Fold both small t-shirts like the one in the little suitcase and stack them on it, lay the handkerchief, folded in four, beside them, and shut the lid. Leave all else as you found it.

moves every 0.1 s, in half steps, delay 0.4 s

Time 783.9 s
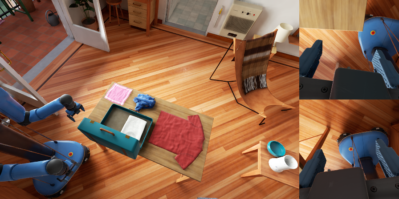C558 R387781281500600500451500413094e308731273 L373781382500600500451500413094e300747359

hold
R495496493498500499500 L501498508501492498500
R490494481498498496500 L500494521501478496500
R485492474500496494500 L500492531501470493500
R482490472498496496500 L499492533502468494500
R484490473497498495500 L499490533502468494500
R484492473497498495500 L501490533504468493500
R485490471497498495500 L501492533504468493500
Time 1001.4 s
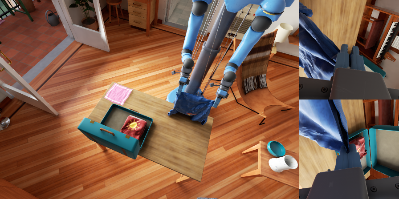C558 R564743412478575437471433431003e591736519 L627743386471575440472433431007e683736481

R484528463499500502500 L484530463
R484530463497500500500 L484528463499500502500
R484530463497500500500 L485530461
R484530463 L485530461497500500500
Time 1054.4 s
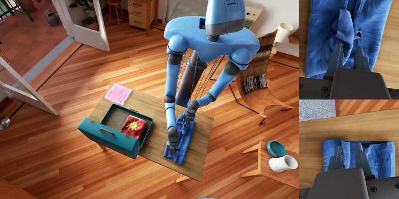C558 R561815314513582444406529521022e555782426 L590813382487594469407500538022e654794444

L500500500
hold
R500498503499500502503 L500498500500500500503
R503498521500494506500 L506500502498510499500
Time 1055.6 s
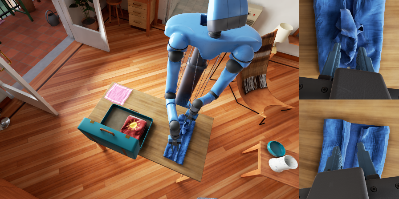C558 R563811328512584447402517505031e556782436 L594810383483594470418504557031e658790447

R515498573504474517503 L525504508498534496503
R515500573504472517500 L523504507497532495500
R514502570503472518500 L523504507497532495500
R517504570504472517500 L520506507497534495500
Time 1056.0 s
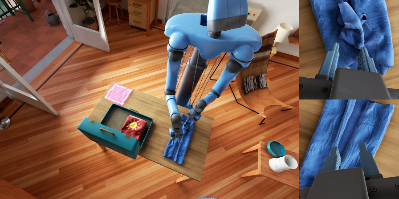C558 R567811344511587452401503483037e557786447 L599810384479594472436508576037e663790451

R520508569505470512500 L518508507497532495500
R523510569507470511500 L516508509498532493500
R523512569508470509500 L516510509498532493500
R523512569508470509500 L515510510498532493500
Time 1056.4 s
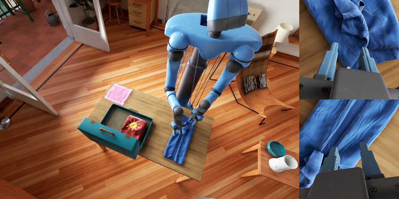C558 R570810360508589456407491463040e557789459 L605812385476594476458512590040e665790455

R523512569507470511500 L515510510498532493500
R523512569505468510500 L515510510498532493500
R523514569506468508500 L516510509498532493500
R523514569508470509500 L515510507498532493500
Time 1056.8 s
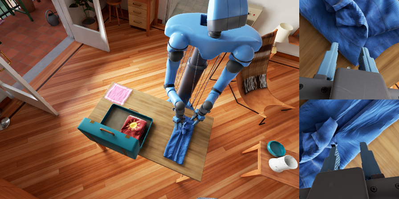C558 R575813375510592462420485442040e556790470 L609814387475595481483515597040e667789458

R523512569507470511500 L515510507498532493500
R522512571507470511500 L516512509498532493500
R522512571507470511500 L516512509498532493500
R516508550505478507500 L512508508498524496500
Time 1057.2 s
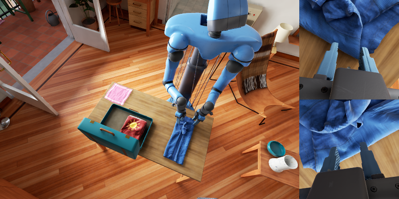C558 R580815391511595469437482424040e554790481 L612816389476596485508517598040e668789460

R506504521503490503500 L505502504
hold
hold
hold
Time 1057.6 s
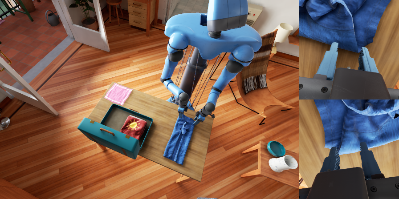C558 R585818407509597476458482411040e548788489 L616818391477597490533518593040e668789461

hold
R500510503504500501504 L501510508502500494503
R502522507512502502507 L503522518506500490505
R501526508515502504500 L503528521508500488500
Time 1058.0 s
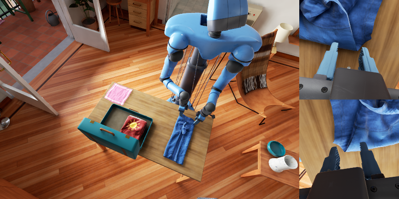C558 R586819409509597478462482409040e547788490 L616819392477597490537518591040e668789462

R500524506513500503500 L503526518508498488500
R500520506509500502500 L502520510
R500514503 L500514503
R500512500 L500512503
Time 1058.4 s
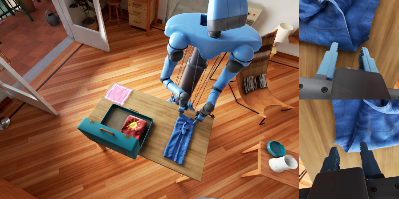C558 R586821410508598482462486409042e548788489 L616821393481598492538514591040e669789461

R500512500 L500510500
L500506500
L500502500
R500502500500500500495 L500502500500500500494
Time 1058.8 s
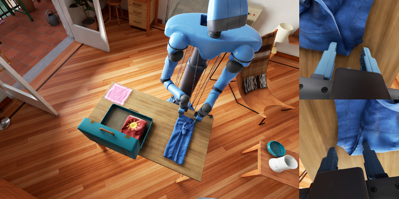C558 R586826411506599488462492408047e549789487 L617826396487599496538509592045e669789461

hold
hold
hold
hold
hold
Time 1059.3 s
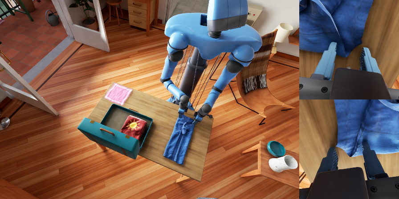C558 R586827411506599488462491408047e549788487 L617827396487599496538509592045e670789462

R500502500500500500490 L498502499500500500495
R498502496500500500490 L498502496
R497500495500500500497 L498500493500500500490
R498500493 L496500492500500500490
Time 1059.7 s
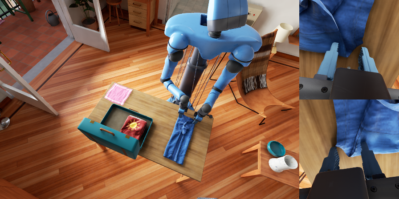C558 R586827411506599488462491408042e549789487 L617827396487599496538509592039e670789462

R498500493500500500490 L497502495500500500497
R496500492500500500490 L497500495
R498500493500500500490 L498500493500500500490
R498502493500500500495 L498500493500500500490
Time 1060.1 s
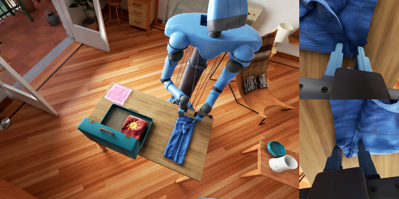C558 R586827411506599488462491408032e549789487 L617827395487599496538509592025e669789461

R498502493500500500490 L498500493500500500490
R498500493 L498502493500500500497
R497502495500500500492 L497500495500500500493
R497502495500500500492 L497500495500500500493
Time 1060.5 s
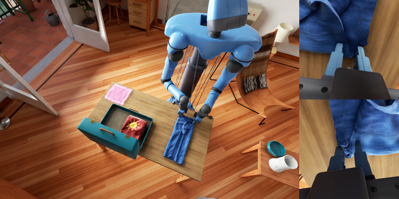C558 R586827409506599488462491408022e550789486 L616827394487599496538509592018e668789460

R497502495500500500495 L498502493500500500493
R497502495 L498502493
R498502493 L498500496500500500495
hold
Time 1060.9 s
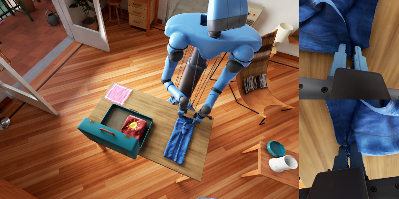C558 R585827408506599488462491408006e550789485 L615827393487599496538509592015e667789459

L500502497
R498502499
hold
R498504499500500500490
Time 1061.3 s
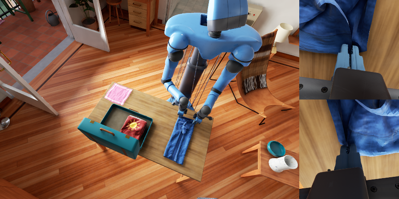C558 R585827406506599488462491408004e551789485 L615827392487599496538509592002e667789458

hold
R500502500 L500502500
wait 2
R498486499495500503500 L500484500496500502500
R500468497489500504500 L500466497489500504500
R498460496486500504500 L498460496486500507500
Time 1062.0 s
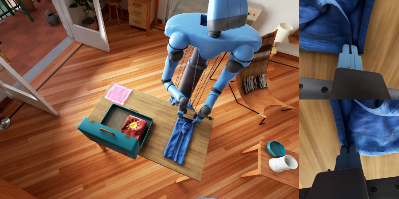C558 R585827406506599488462491408004e551789485 L615827392487599496538509592002e666789458

R497458495486500504500 L497458495486500507500
R496456492485500506500 L495456490486500507500
R495454488485500506500 L493454486486500507500
R493454481486500504500 L491454482486502507500
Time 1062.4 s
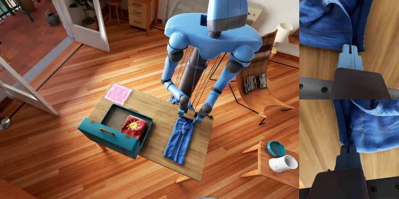C558 R584823406504598483462485409004e550789485 L615822391485598490538515591002e667789459

R491454477486500504500 L490454478486502507500
R488452474485500506500 L489452473486500507500
R487452468485498506500 L487452468486500507500
R484456463486498504500 L486454464488500508500
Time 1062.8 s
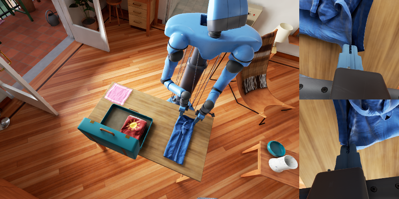C558 R583813404501596472463474411004e549789485 L614812389479596480537526589002e668789460

R483460462489500504500 L484460463489500507500
R488474477493500502500 L489476475
R496492492 L496492492497500500500
R500500500
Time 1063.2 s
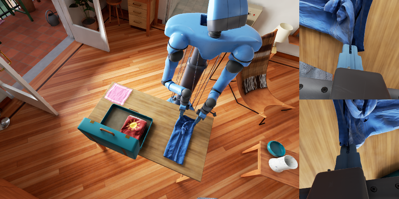C558 R581802397498592461465463414004e551789482 L611802382474592471536537586002e665790456

R500500503499502502500
hold
hold
hold
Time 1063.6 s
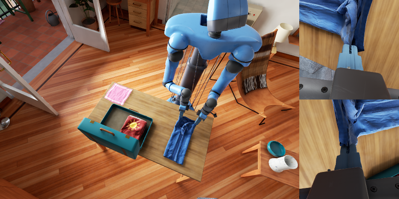C558 R578798393497591458465459415004e554790478 L609798378472590467535541584002e662790452

hold
R500498500
R498498499
hold
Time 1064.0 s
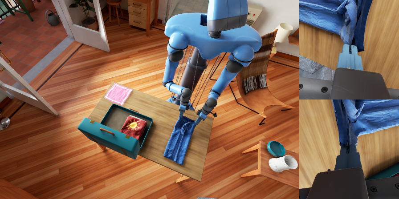C558 R578798393496590457465459416004e553790478 L609798378472590467535541584002e662790452

hold
hold
hold
hold
R492484478494498500500 L490482478495500503500
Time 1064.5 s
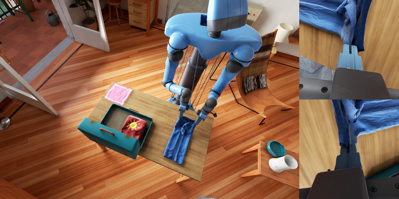C558 R578798393496590457465459416004e554790478 L609798378472590467535541584002e662790452

R481468455490498502500 L479466456490500505500
R474464444490500502500 L475466445492502504500
R474468441490500502500 L475470440493502505500
R473474438492500504500 L472474437493500505500
R472478437492500504500 L472478437492500504500
R470484436493500502500 L472482434493500505500
